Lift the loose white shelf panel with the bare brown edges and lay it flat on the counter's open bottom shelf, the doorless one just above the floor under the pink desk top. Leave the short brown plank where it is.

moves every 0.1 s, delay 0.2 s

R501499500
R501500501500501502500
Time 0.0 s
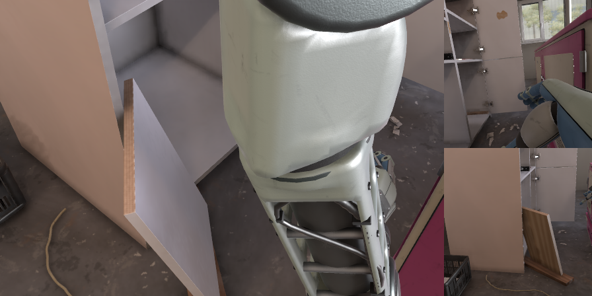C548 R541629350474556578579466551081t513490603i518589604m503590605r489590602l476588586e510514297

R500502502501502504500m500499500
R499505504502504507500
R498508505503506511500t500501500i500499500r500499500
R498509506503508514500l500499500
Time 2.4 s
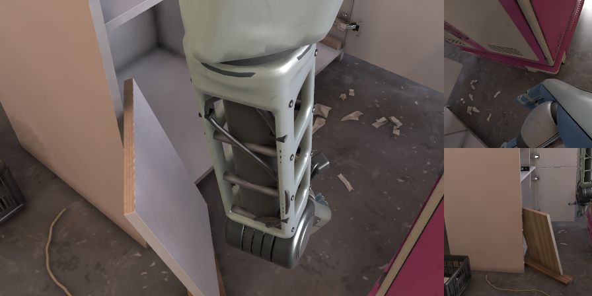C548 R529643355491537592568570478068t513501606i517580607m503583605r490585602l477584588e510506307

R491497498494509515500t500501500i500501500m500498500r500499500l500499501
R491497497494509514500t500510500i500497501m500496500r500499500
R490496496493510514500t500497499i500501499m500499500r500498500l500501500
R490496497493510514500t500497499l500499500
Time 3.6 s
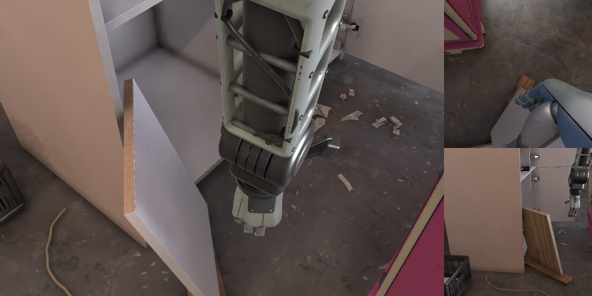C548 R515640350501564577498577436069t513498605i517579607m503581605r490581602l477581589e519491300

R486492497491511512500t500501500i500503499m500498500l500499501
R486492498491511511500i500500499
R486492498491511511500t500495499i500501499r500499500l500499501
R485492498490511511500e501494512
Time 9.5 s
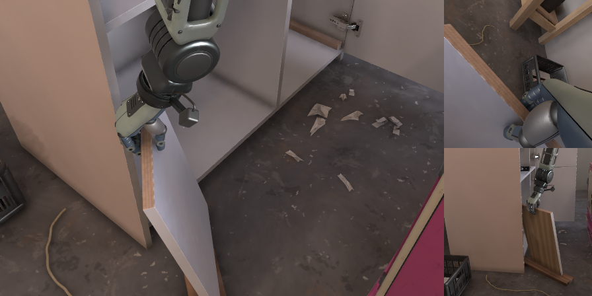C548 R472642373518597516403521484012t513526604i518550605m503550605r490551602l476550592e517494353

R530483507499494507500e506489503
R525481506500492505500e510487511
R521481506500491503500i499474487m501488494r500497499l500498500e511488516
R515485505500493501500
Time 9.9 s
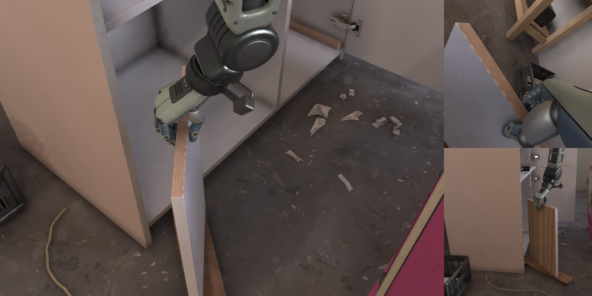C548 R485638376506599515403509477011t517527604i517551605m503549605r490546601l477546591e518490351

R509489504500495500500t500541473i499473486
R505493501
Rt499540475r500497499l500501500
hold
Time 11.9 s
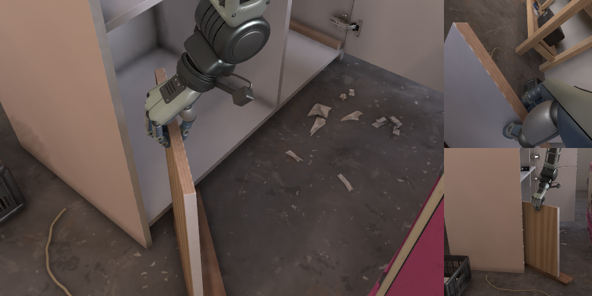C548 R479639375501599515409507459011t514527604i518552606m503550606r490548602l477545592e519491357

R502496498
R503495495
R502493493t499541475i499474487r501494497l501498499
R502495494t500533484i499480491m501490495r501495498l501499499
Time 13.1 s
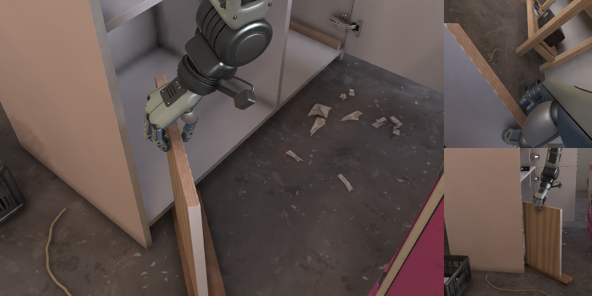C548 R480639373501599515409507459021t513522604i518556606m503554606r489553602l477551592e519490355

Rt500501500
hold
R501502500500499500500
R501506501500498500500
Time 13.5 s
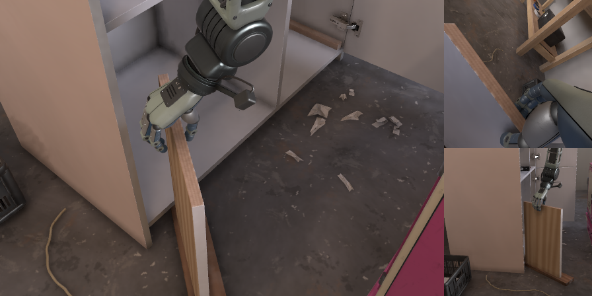C548 R480639373501599515409507459030t513518604i518560605m503560605r489561602l477562592e519490355

R500511502500498500500
R500513502500497500500t500504500i500497500m500496500r500496500l500496500
R500512502500497500500t500505500r500495500l500495500
R500508502500498501500t500502500m500495500r500495500l500495500
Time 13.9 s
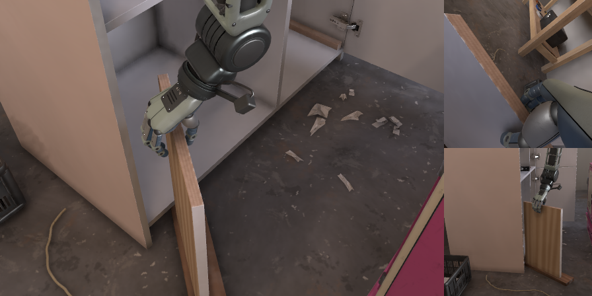C548 R480643373501599515410507457029t513518604i518560605m503560605r489560602l477562592e518493356

R501504501t500498500i500497500m500495500r500495500l500495500
Rm500495500r500495500l500495500
Ri500497500m500495500r500495500l500495500
Ri500497500m500495500r500495500l500494500
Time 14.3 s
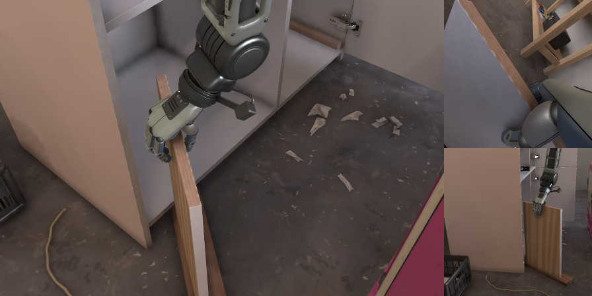C548 R480646374500599515411507455023t513520604i518556605m503554605r489554602l477555592e516497357

Ri500497500m500495500r500495500l500494500
Ri500497500m500495500r500495500l500494500
Ri500497500m500495500r500495500l500495500
Ri500497501m500495500r500495500
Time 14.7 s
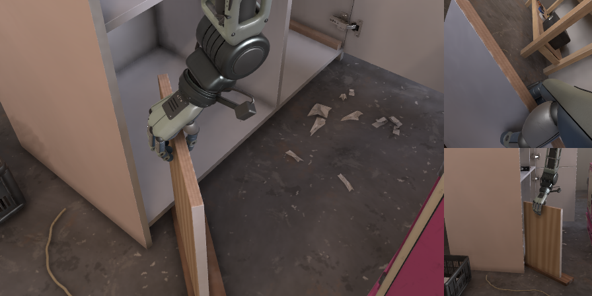C548 R480646374500599515411507455019t513518604i518552605m503548605r489548602l477548592e516497357

Ri500497501m500499500
Ri500495500m500501499
R501497500i500493499
R502495500i500493500
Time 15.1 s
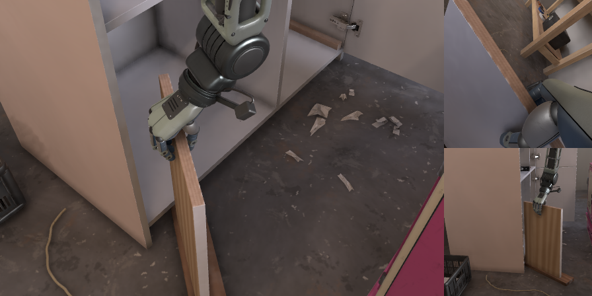C548 R480646374500599515411507455017t513517605i518549606m503545606r489542602l477544592e516497357

R504491500t501522495i499491496m500495498r500498500l500498500
R507486501t504539485i499483491m501490496
R511482502t506548473i498476485m501487493
R514478503t505544475i500474485m501486492r502491496
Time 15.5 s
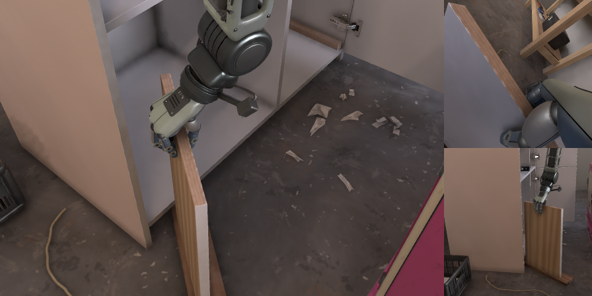C548 R481644374500599515411507455013t514520605i517547606m503545605r489542603l477543592e517496357

R516477505t503543474i500470484m501482490r503489494l500497500
R517476506i499469483
R514480505t499543474r501494497
R510486504t496543474i498469482m502486492r500498499
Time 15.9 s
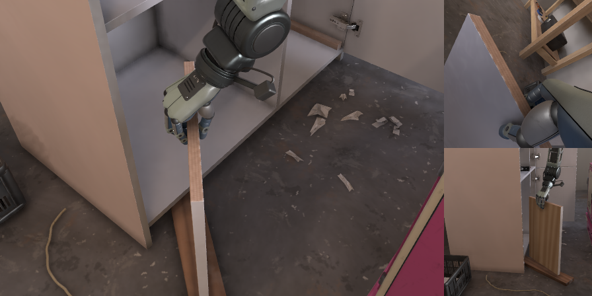C548 R487637376500599515411506455010t520524604i517549606m503543605r490538602l477541592e521489358

R506491502
R503493501
Rt494542474m502486491
hold
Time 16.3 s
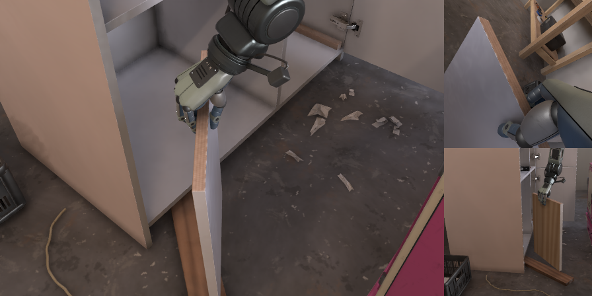C548 R491633377500599515411507455009t521524604i517549607m503543605r490538601l477540592e524485359

hold
R499497499t494543474m502485490
R496499499
R493502498t493543474
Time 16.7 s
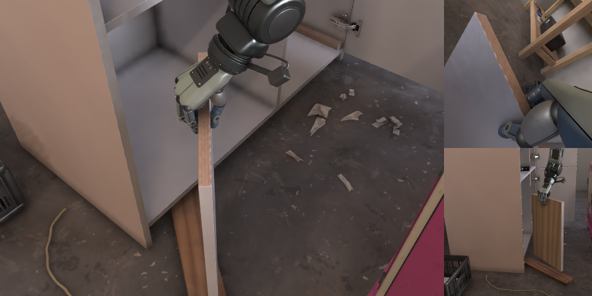C548 R491634377499599515411506455009t520524604i518549607m503543606r490538601l477540592e524485359

R491504497500500499500
R489506497
R490506497t493543474m502483489
R493505497
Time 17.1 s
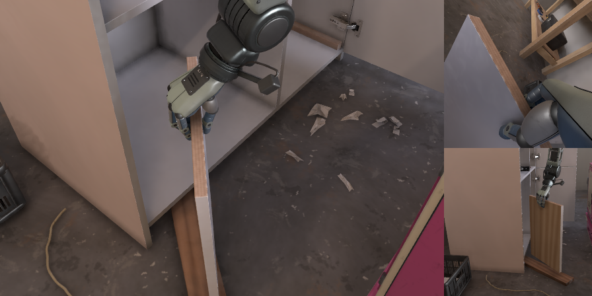C548 R487637376500599515411507455010t518524604i518549607m503543606r490539602l477540592e522488359

R497504498
R498501499
R500499499
Ri497471484r501494497
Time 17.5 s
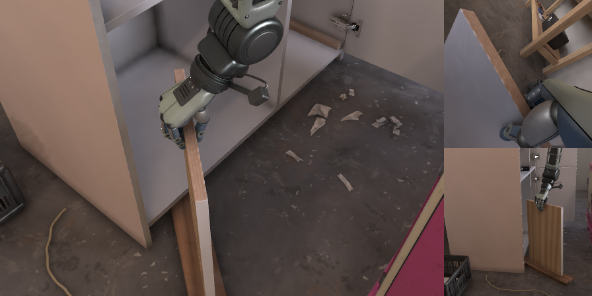C548 R484641376500599515411507455011t516522605i518547606m503544606r490541602l477540592e519492358

R501495500
Ri497473484l501498499
hold
hold
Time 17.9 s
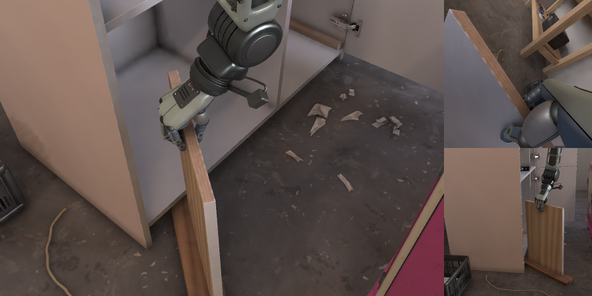C548 R484642376500599515411507455011t515522605i518547606m503544606r489541603l477540592e519493358

R501496500
R501501500t496538482i498479489m501487492r501495498l501500500
R501501500500500500500t497514497i499492498m500495498r500498499
R501499499t500499500i500501500m500501500r500501500l500501500
Rt500499500i500502500m500502500r500502500l499502500
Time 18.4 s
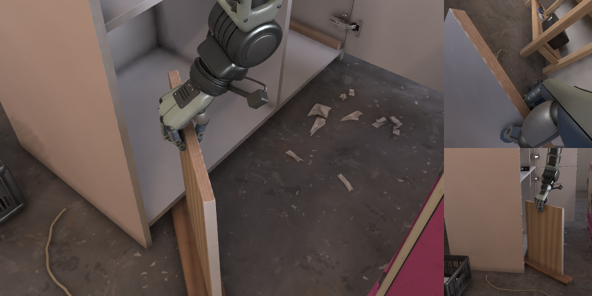C548 R484643376500599515411507455011t515521605i518546606m503544606r489541603l477539592e518494359

Rt500498499i500504500m500504500r500504500l499504500
Rt500498499i500504500m500504500r500505500l499504500
Rt499493499i500513499m501514500r500514500l499518501
Rt498495500i500513499m501514499r500518500l500520501
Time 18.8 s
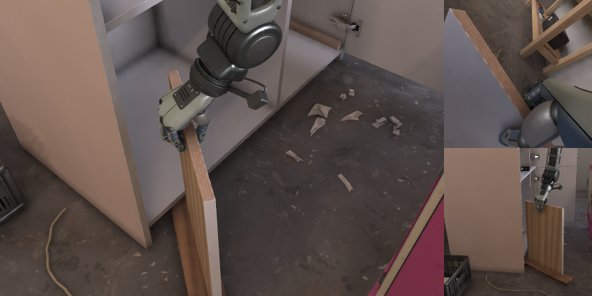C548 R484643376500599515411507455017t515518605i518549606m503546606r489543603l476541592e518494359

Rt498499500i500509499m500511499r501513500l501516500
Rt498502501r501507499l501508499
Rt499504500l501504499
Rr500501500
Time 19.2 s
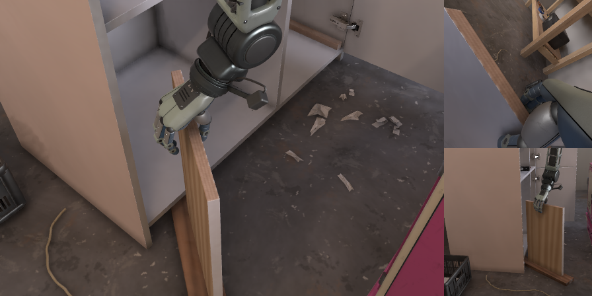C548 R484643376500599515411507455036t514513604i518562605m504560605r489560603l476561593e518494359

hold
R502501500500502500500
R503504499500506501500
R503507499500509501500
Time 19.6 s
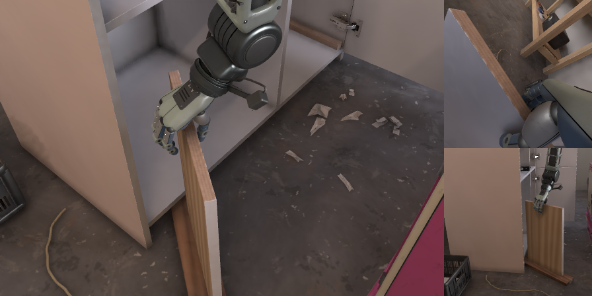C548 R484643376500599515411507455034t513516604i518562605m503562605r490563602l477564592e518494359

R503509500500510501500t500504500i500496500m500497500r500497500l500496500
R504508500500510501500t500511498i500495499
R503505500500507501500t502527492i499486497m500493498r500495500l500494500
R502502500t504538482i499481493m500490496r500496500
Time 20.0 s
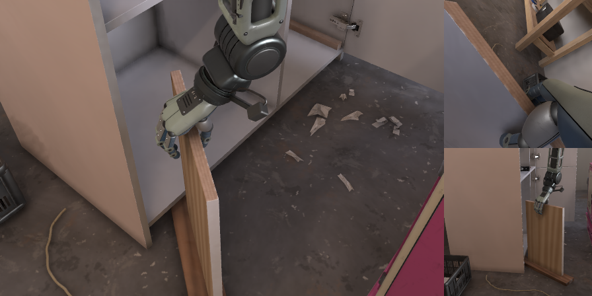C548 R485646375501599515406506466032t513517604i518561605m503561605r490562602l477564592e516497356

R501500500500501500500t500492502i500503501m500501501r499500500l500501500
Rt499486503i501503501r500501500l500502500
Rt500497502i501500501m500501501r500498499l500497500
Rt502522492i500488497m500494498r500496499l500495500
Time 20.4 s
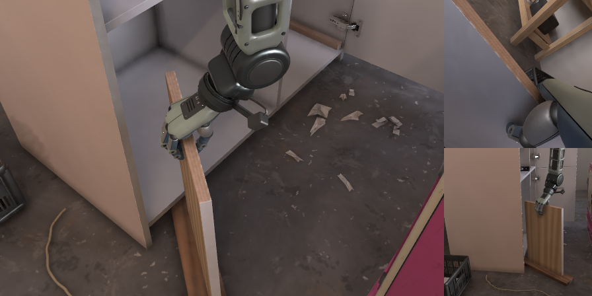C548 R486648375501599515404505472014t513531602i517557604m503557604r490558602l477559592e515499355

R501499500t505540480i499479493m501489496r500494499
Rt506538476i499479491m501489496r500495499
Rt506536477i499476489m501488495r501494498l500498500
Ri499475489m500487495r501493498l501497499
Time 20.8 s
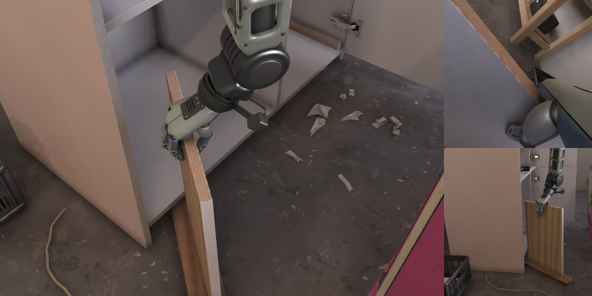C548 R486648375501599515404506472013t513530603i518555605m503556604r489556602l477556592e515499355

hold
Ri498476489
Rt505537476m501489496
hold
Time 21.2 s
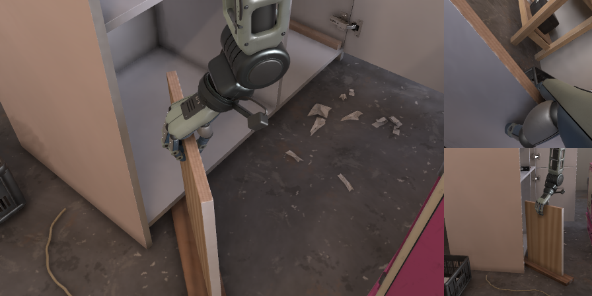C548 R486648376501599515404506472012t513530603i520554605m503555604r490554602l477554591e515499355

R501496500
R502491500
R504483501500499500500
R506475503500498500500
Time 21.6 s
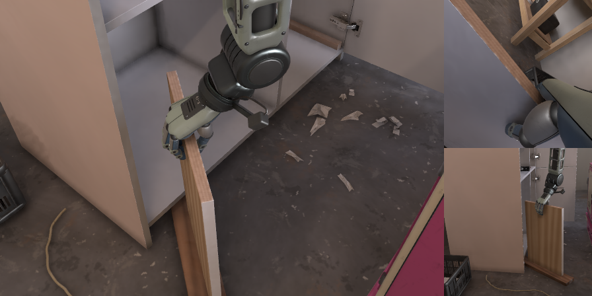C548 R487648375502599515404506471012t513530603i517555605m504555605r490555602l477554591e515498355

R507470504501497500500
R508467503501496500500
R507472502500496500500
R506481502500496499500t501535476i501474488r500498500
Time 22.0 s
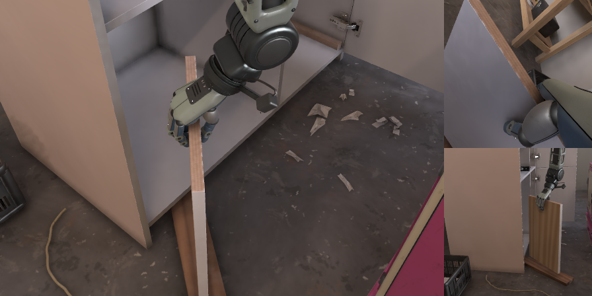C548 R489639376502599515406507468011t516531603i516556605m504554605r490551601l477553591e519491356

R503490501
hold
Rm500489495r500496499
hold
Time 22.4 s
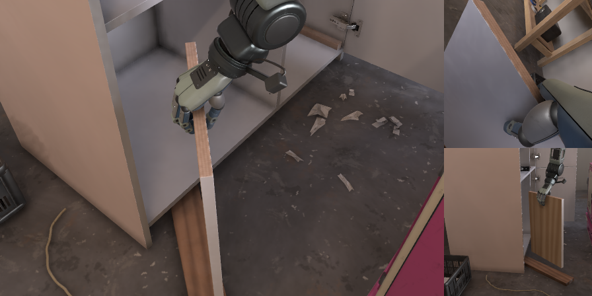C548 R491634377502599516407508464011t516532603i515556605m504554605r490551601l477553591e523485357

Rt500535477i502473488
hold
R502494500
R504494501500498500500
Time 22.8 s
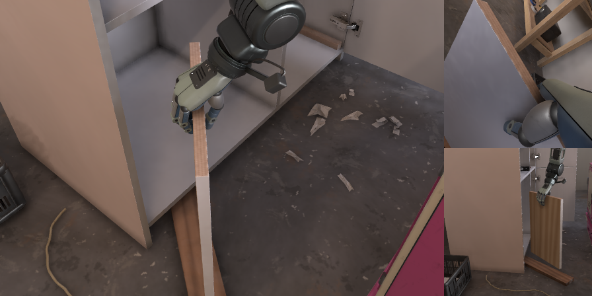C548 R491634377502599516407508464011t516531603i515556605m503554605r489550601l477553591e523485357

R507494503501495499500
R511494505502492497500t499535477
R515494507504489496500
R519494509505487496500
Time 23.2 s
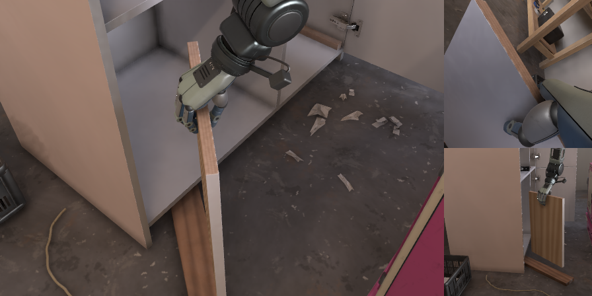C548 R493634378502599517409509459011t516531603i516556605m503554605r489551602l477553591e524484358

R522494509505485495500
R524494510505484494500e503497503
R524494510505483493500t498535477
R523494510505483493500
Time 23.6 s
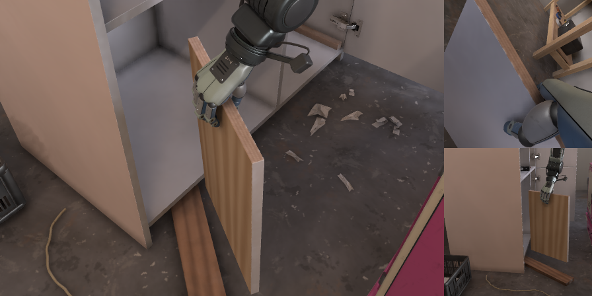C548 R501633383504597525420518442011t516531603i516556605m503554605r489551602l477553591e525483360

R523494510505484494500
R523494509505484494500
R523494510506484494500
R522494510506483495500
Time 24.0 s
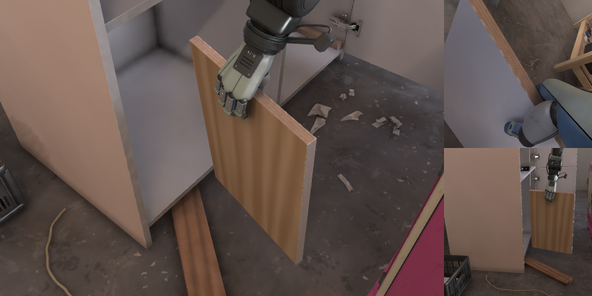C548 R511633388505594533439529426012t515531603i516556605m503554605r489551602l477553591e526482361

R519495511506483495500
R516495512506484496500t498536477
R512495512507484497500
R508495513508483498500
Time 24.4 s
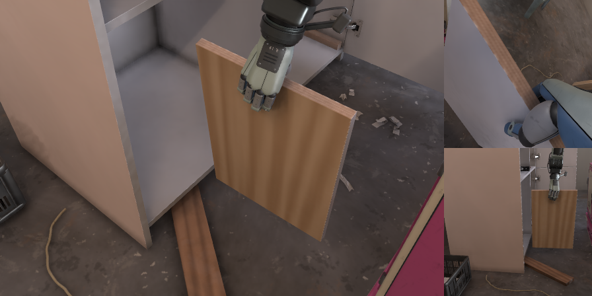C548 R519632393502591542462539416012t514531603i516556605m503555605r489551602l477553591e527481361

R505496513507483499500
R505496514507483500500
R505496514508483500500
R504496514509483499500
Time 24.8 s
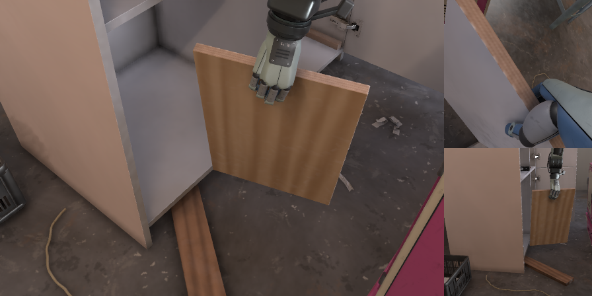C548 R522632400492587549484547413013t513530603i516556605m503555605r489552602l477553591e526482361

R504496514509483499500
R504496514509483500500
R504496514509483500500
R504496514508483500500
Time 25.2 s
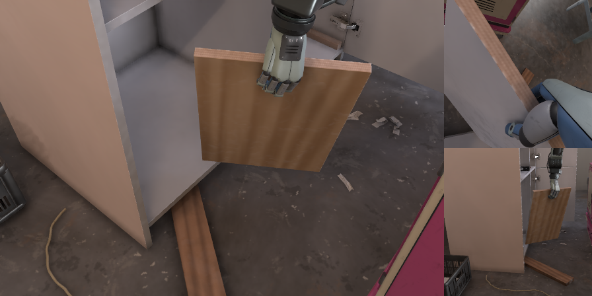C548 R523632406478581554507556418013t513531603i516557605m503555605r489552602l477553591e526483361

R503495516508483501500
R502496518508483501500
R500497519508483501500
R499497521507482502500t498535478i500471487m501486494r501495498
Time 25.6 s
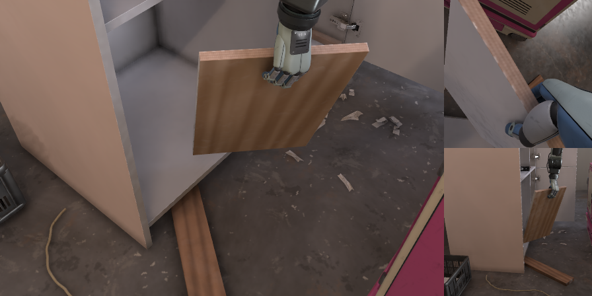C548 R524632413463576553527563427014t513531603i516558605m503556605r489552602l477553591e525484363

R498498523505482502500
R496498525504482502500
R495499526504482502500i498472488
R494499526504482502500
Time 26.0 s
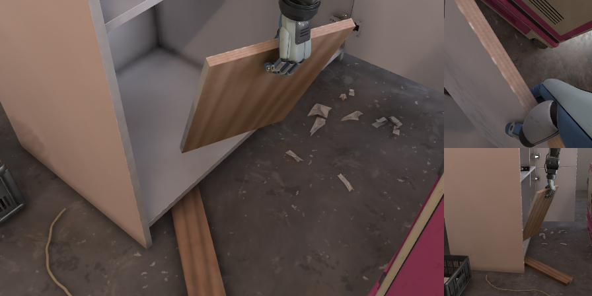C548 R522634423449573545544567440014t513531603i519558605m504557605r490553602l477553591e525488367

R494499526504482503500
R495498526504483503500
R495498523504485503500
R495498519503487503500
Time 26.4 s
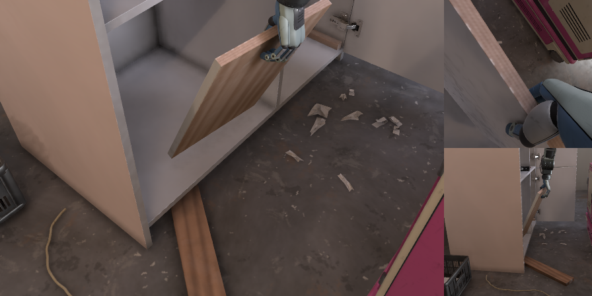C548 R519635434438572531558569456014t512531603i519558605m504557605r490553602l477553591e525493374

R497497515503490503500
R498496510503494503500t500534478m500485493
R500496505502497503500
R501496502
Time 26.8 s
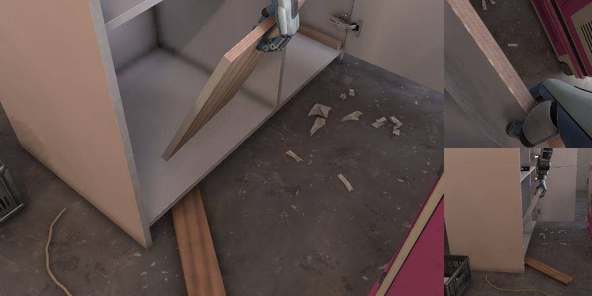C548 R516636441433571520564570468014t512531603i519558605m504557605r490554602l477553591e525497379

hold
R501496500502500503500
hold
hold
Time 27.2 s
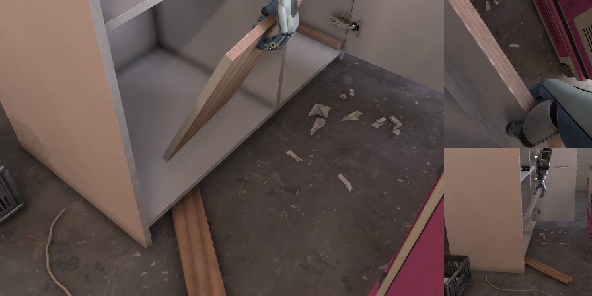C548 R516636442432571519564570469014t512531603i519558605m504557605r490554602l477553591e525498380

R501498500
R501502500
R502509499t501533479
R503515497501501504500
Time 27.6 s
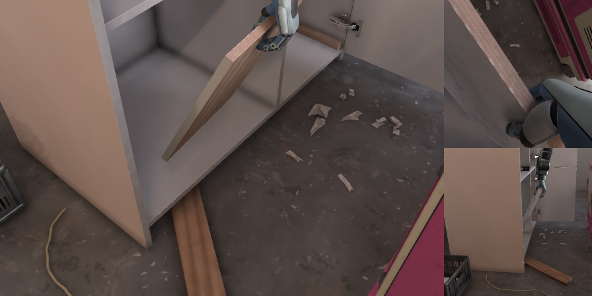C548 R516637442432571519564570469014t512531603i519558605m504557605r490554602l477553591e525498380

R506520495502501504500e502515515
R509524494503501504500e503517516
R512528491503503505500e505518519
R513532490503504506500e505522521
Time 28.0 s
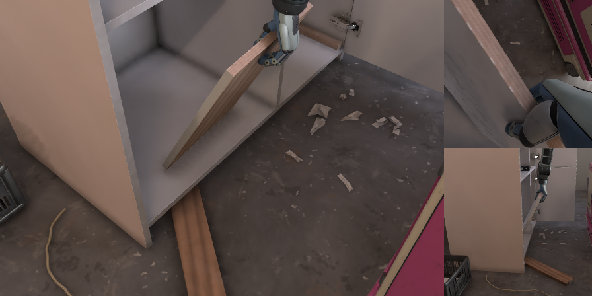C548 R518646440431570519563571468014t513531603i518558605m504557605r490553602l477553591e525504383

R512536490504505506500e501530518
R509541492504505507500
R503544497505505508500
R498545501506505509500
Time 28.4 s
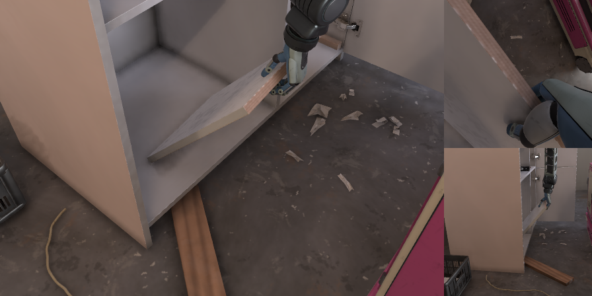C548 R523662436428564527556577467012t511531603i519556605m504556605r490555602l477553591e526514391

R495546504507505510500t504533480i497475489
R492545507508504511500
R490544509508503511500
R489542509507502510500t506533480i494478490r501490496l500497500
